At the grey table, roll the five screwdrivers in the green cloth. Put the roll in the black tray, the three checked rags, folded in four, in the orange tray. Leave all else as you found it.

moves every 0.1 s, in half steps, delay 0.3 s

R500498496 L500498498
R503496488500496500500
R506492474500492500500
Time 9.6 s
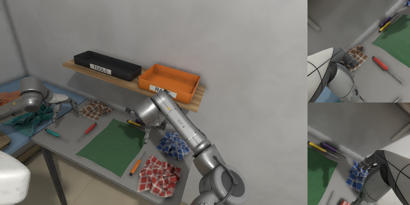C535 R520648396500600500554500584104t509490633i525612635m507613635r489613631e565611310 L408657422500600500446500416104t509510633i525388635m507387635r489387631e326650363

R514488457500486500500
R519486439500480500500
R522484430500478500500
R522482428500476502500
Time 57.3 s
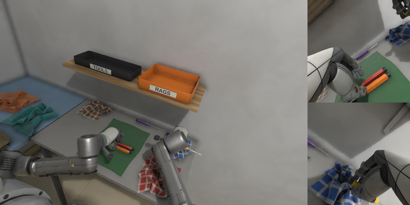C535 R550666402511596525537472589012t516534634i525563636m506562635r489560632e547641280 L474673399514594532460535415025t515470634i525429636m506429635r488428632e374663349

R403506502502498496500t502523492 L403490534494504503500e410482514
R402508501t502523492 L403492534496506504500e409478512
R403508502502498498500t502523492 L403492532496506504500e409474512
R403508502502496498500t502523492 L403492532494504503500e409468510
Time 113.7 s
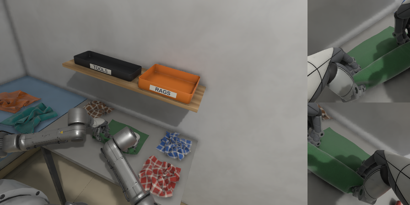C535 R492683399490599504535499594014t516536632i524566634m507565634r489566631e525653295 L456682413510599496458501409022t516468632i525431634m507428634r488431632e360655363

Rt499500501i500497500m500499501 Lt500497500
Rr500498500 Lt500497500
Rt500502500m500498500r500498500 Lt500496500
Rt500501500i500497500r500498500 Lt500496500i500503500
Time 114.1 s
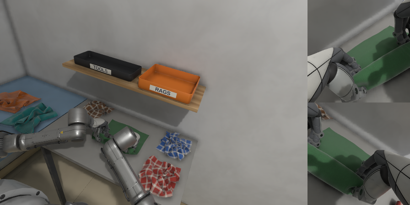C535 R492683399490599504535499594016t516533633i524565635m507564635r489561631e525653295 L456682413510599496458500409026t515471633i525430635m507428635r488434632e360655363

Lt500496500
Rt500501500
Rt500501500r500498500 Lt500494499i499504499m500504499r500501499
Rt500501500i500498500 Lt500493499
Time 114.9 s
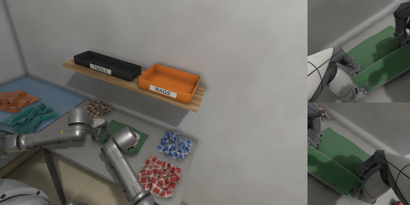C535 R492683399490599504535500594017t515530634i525564636m507563635r489558632e525653295 L456683413510599496458500409028t515474634i525430635m507429635r488435631e360655363

Rr500499500 Lt501492499
Ri500497499m500498500 Lt501492499
Rt500503499
hold
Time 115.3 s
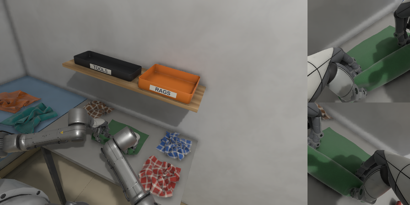C535 R492684399490599504535500594018t515529635i525564636m507563635r489557632e525653295 L456683413510599496458500409028t514474634i525430635m507429635r488435632e360655363

Rr500499500
hold
hold
R500500500494500503500 L500506500494500503500
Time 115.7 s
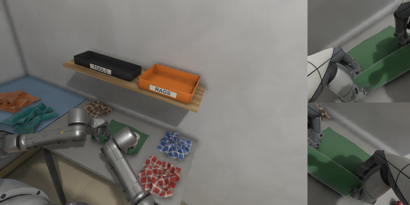C535 R492684399490599504535500594018t515529634i525564636m507562636r489557632e525653295 L456683413510599496458500409029t514474634i525430635m507429635r488435632e360655363

R502498502487500507500 L500504502487500507500
R503496506479500508500 L501500506479500508500
R503494508475500510500 L501498506475500510500i500504499
R501494508471500512500 L503498506471500512500i500504499r500501500
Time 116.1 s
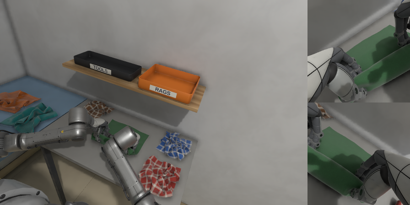C535 R492684399488599500535505593018t515529634i525563636m507562636r489556632e526652296 L456682413507599492458495409028t515474634i525430635m507429635r488435632e361654364

R501492506471500512500 L503498506471500514500t500493498i500504499m500503499
R501494506471500512500 L503496506471500514500t500494499
R503494506471500512500t500503500 L501494506471500512500t500495499r500501500
R503494506471500512500 L501494506471500512500t500499500i500501500m500501500
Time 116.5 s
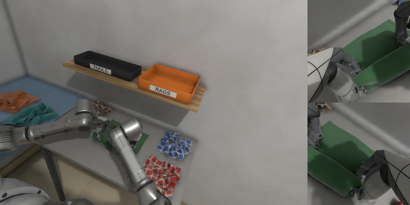C535 R493683400480596481534525590016t515530634i525562635m507561635r489556632e525648305 L456682414500596472459475412023t515470634i525432635m507431635r488436632e368650370

R503494508471500512500 L503494506473500512500r500501500
R501496506471500512500 L503494506473500512500t499501501m500501501
R503496506473500512500 L503496506473500512500r500501500
R503496506473500512500i500498500r500499500 L503496506471500512500r500501500
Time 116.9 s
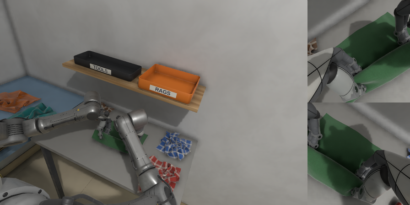C535 R493682401472588461531547583013t515532634i525562635m507561635r489556632e524642315 L457681415491588453462453420018t516467633i525434635m507432634r488437632e375645376

R501496506471500512500m500499500 L503496506471500512500i500501500m500501500r500502500
R501496506471500512500 L501496506473500512500m500502500
R501496506473500510500t500502500 L501496506473500512500
R502496504473500510500m500499500r500499499 L501496506473500512500r500501500
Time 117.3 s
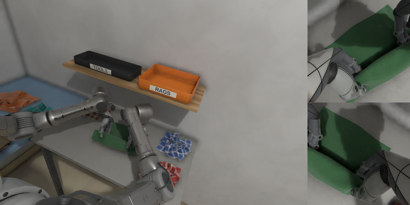C535 R494681402465575444526565571013t516532634i525561636m507561635r489556632e521636324 L457680416484575436467435432019t515469634i525434635m507433635r488438632e384638380

R502498504473500510500 L502496504473500512500i500502500
R502498504477500510500t500502500i500498500r500499500 L502496502477500510500r500501500e546452520
R502498502483500507500m500499500r500499500 L500496502485500507500
L500496500494500503500t500499500m500501500r500501500
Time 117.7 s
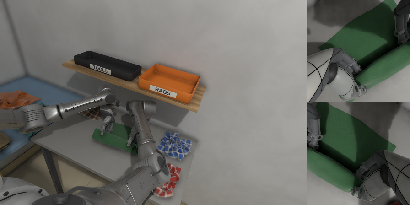C535 R494681403459559430520580556011t516533634i525561636m507559635r489555631e516629334 L457680417479559422474420447018t515469634i525434635m507435635r488440632e394631384

Rt500502499i500498499m500498500r500498500
R498496496t500503499i500497499 L498498496t500498500
Li500502500r500501500
Rt500502500
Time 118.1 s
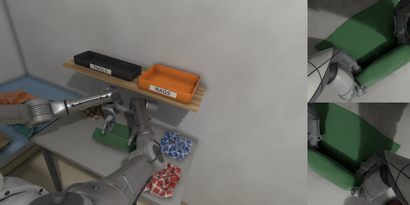C535 R494680403457552426517585550009t516534634i525560636m507558635r489554631e513625338 L458679417477552418476415453018t515469634i525434635m507436635r488440632e398626386

Lm500501500
Li500503500r500501500
Lt500497500
Rr500499500 L498498496t500497499
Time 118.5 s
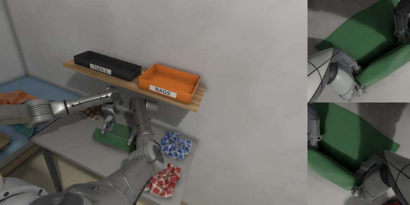C535 R494680403457553426518585550007t516535634i525559635m507557635r489553632e513625338 L458679417477552418476415453018t515469635i525435636m507436635r488441632e398626386

R500502496t500502500 L498502496t501496499i499503499m500502500r500502499
hold
R498502496m500499500
Ri499498500 Li500503499r500501500
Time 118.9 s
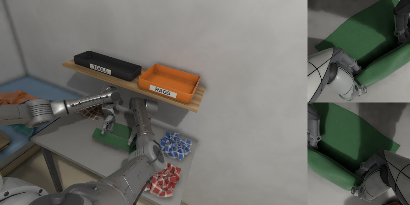C535 R494680403458553426518585550007t516535634i525559635m507557635r489552632e513625338 L457680417477552418476415452017t515469635i525435636m507436636r488442632e398626386

Rt500502499r500499500
hold
Rt500503499i500497499
hold
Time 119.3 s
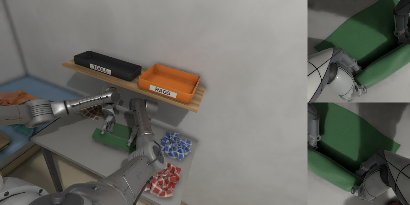C535 R494681403458553426518585550006t516535635i525559636m507556635r489552632e513625338 L458680417477552418476415452017t515469635i525436636m507437636r488443631e398626386

R498496496 L498498496
hold
hold
hold
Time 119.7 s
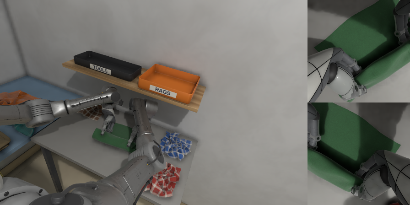C535 R494681403458553426518585550005t516535634i525558636m507556635r489551632e513625338 L458680417477552418476415452017t515469635i525436636m507437636r488443631e398627386

Rt500499501i500503501m500504502r500505501
R500494498t497484502i501520503m500522504r500523504
R500492500502500500500t495468500i500539501m500535502r500542502
R500492502t495466498i500540498m500536499r500540499
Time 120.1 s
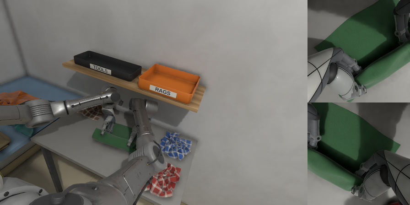C535 R494681403458553426518585550006t516535634i525558636m507557635r489552632e513625338 L457680417477552418476415452017t515469635i525436636m507437636r488443631e397627386

R502496502504500498500i498529497m499534499r500527497
R504504502504500498500i499526496m499530498r500521497
R506510503506500499500i499525496m499530497r500525495
R506512503508500497500t500499500i499526495m499534495r500525495
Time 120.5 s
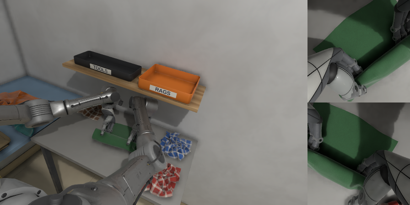C535 R494678404458555428518583552069t510501634i525589637m507583636r489589633e513624338 L457679416477553418476415452017t515469635i526436636m507437636r488443631e398626386

R506514503508500497500i500525494m499534494r500525495
R506516501506500499500i500525494m499531494r500523496
R506518499506502499500i500523494m499529495r500521496e511508489
R504520496508502497500i500522494m499527496r499520496
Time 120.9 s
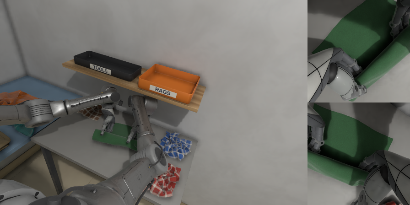C535 R494676405461562432521578559085t510498633i524599636m506599634r489601630e515626336 L457680416477553418476415452017t515469635i526435636m507437636r488443631e398626386

R505520494510500495500m499525497
R503522492512500495500r499517497
R503522490512502495500m499521498r498515498
R503520490512502497500i499515496r498512498
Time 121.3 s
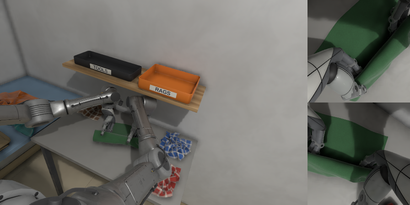C535 R495676406463570438524571566093t510497633i525606634m506607633r489608629e519628333 L458680417477553418476415452016t515468634i526435636m507437636r488443631e398626386

R503520490510500497500i499512497m499517499r498510498
R503520490510502497500i499508498m499515499r498508499
R503518490510502495500i499505498m499513499r499505499
R501516490510502495500i499501499m499511500r499502500
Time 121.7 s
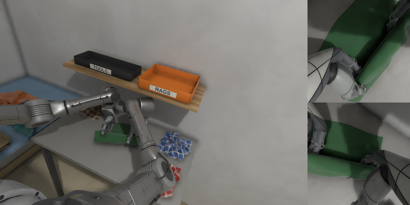C535 R495676406467579448527560575099t510498634i526614634m506612633r489613630e522633327 L457680417477553418476415452015t516467634i526435636m507438636r488443631e398626386

R499514488512500495500i499494502m499510500r499500500
R497512486514500495500i500489503m499509500r498498501
R497512484517500493500i501489503m499508500r499496501
R495512486517500493500m499507500r500493501
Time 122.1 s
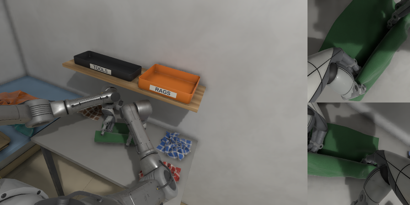C535 R495677406471586458530549581100t510498634i524616633m507611635r489615630e524637321 L457680417477552418476415452014t516467634i526436636m507438636r488443631e398626386

R495512486517500493500i500496501m498505500r501493501
R495510486519502494500m498503499r501493501
R495510484519502492500m498501499r501494501
R493510483519500492500m499499500
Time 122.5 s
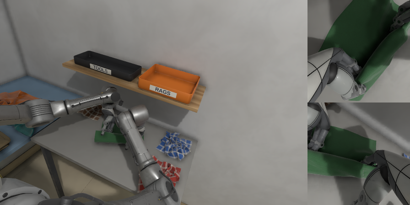C535 R494679404476593471532536588095t510498634i525606635m507612636r488609631e526642314 L458680417477552418476415452014t516467634i525436636m507438636r488443631e398626386

R493508485521500492500m500498500r501497500
R493506485521500492500m501495500
R493506485521500492500m501494500r500500499
R495506488519500492500m501495500r499501500
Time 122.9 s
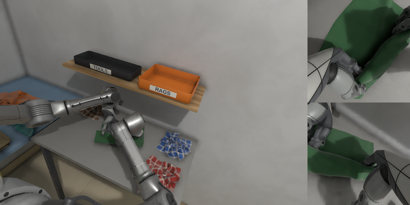C535 R494681402482597485535521592094t510497633i525604636m505612635r489604632e527647306 L458680417477552418476415452012t516466634i525437635m507438636r488443631e398626386

R495506490515500493500r499502500
R495504492510500495500
R497502494506500499500m500499500
Re506496499
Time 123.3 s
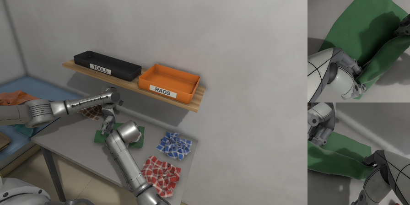C535 R493682400488599498536506593091t510497633i525604636m507606635r488605631e526651299 L458680417477552418476415452012t516466634i525437635m507438636r488443631e398626386

hold
hold
hold
hold
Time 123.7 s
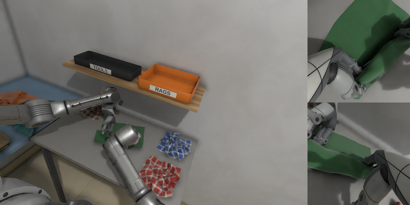C535 R493683400489599501536504593091t510497633i525604636m507605635r488605631e527651297 L458680417477552418476415452012t516466634i525437635m507438636r488443631e398626386

R498498500
R500500500
R500500500
hold
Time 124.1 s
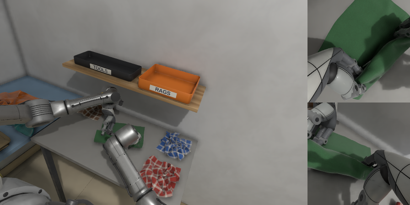C535 R493683400488599500536504593091t510497633i525604636m507605635r488605631e527651297 L458680417477552418476415452012t516466634i525437635m507438636r488443631e398626386

hold
hold
hold
Rt501505500i500498499m500496500r500496500
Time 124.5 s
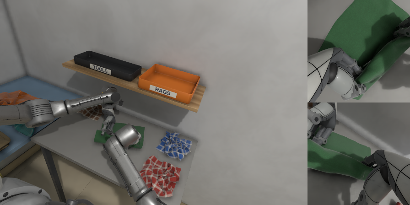C535 R493683400488599500536504593091t510497633i525604636m507605635r488605631e527651297 L458680417477552418476415452012t516466634i525437635m507438636r488443631e398626386

R498498498t501508500i500495499m500493500r500493500
R496498496t502510500i500492500m500490500r500490500
R496498496502500498500t502510500i500490500m500489500r500489500
R496500496t502511500i500489500m500489500r500489500 L498498496504500498500
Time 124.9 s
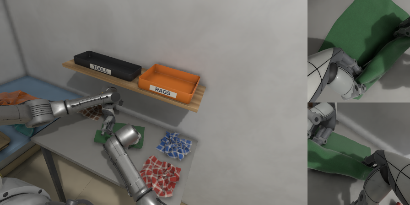C535 R493683400488599500536504593083t511502634i525601635m507601635r488602631e527651297 L458680417477552418476415452012t516466634i525437635m507438636r488443631e398626386

R498500496t502511500i500489500m500489500r500489500 L499496494510500495500
R498498496t501504500i500495500m500495500r500495500 L497496494519500492500
R498498496t500503500i500495500m500495500r500496500 L495496494525500490500
R496498496i500498500m500499500r500496500 L493496491527500488500e451530492
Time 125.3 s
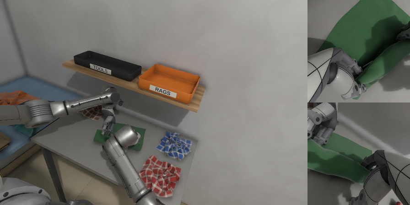C535 R493683399489599501536503593057t513515634i525588635m507588635r488588631e527651296 L458680417477555420475417450012t516466634i525437635m507438636r488443631e396628385

R496500496502500500500t501515498i500491499m500495499r500495500 L495496492525500488500
R496500496t500501500i500498500m500499500r500499500 L495496492525500488500
R498500496t500507500i500495500m500497500r500499500 L497496492525500488500
R498498496t499494501i500502500m500501500r500502500 L497496490527500488500
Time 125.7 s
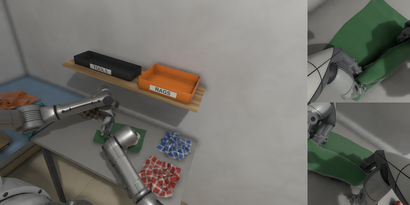C535 R492683399489599502536502593047t514521633i524583635m507584635r488582631e527652296 L457680416482571432469430435012t516466634i525437635m507438636r488443631e385635383

R499498494502500498500 L497496492527500490500
Ri500502500m500501500 L495498492527500490500
R498498496 L495498490525500488500
R496498496 L495498490525500488500
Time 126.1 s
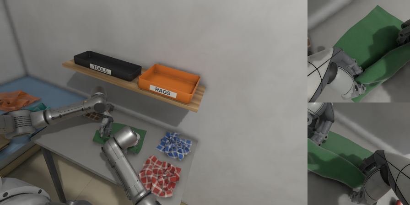C535 R492683398489599502536502593045t514521634i525582635m507582635r488583631e527652295 L457680415488584447464447423012t516466634i525438635m507438636r488443631e377640380

L495498492525500488500
R498500496 L497498492527500488500
R498500496 L497498490525500490500
R498500496502500498500 L497498492521500492500
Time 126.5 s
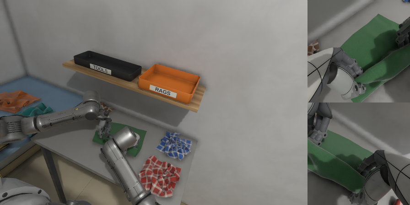C535 R492683398490599503536501593047t513519634i525583635m507583635r488583631e526652295 L456680415496593464460465415012t516466634i525438635m507438636r488443631e369645375

R498498496 L497500494517500493500
L498500496
hold
hold
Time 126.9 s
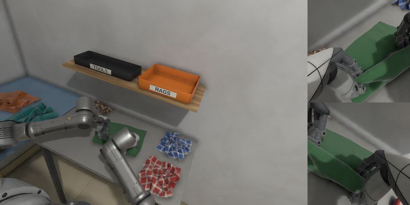C535 R492683397490599504536500593047t513519634i525583635m507583635r488583631e526653294 L456680414502598478459481411012t516466634i525438635m507438636r488443631e364649371

hold
hold
hold
Rt500498500i500502500m500502500r500502500 Lt500501500i500499500m500499500r500498500
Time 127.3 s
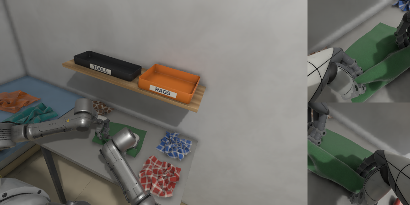C535 R492683397490599504536500593047t513519634i525583635m507583635r488583631e526653294 L456680414502598479459482411012t516466634i525438635m507438636r488443631e364649371

Lt499506501i500491501m500491501r500489501
Lt498512500i500483500m500484500r500481501
Rt500499500 Lt498513500i500483500m500484500r500478500
Lm500489499
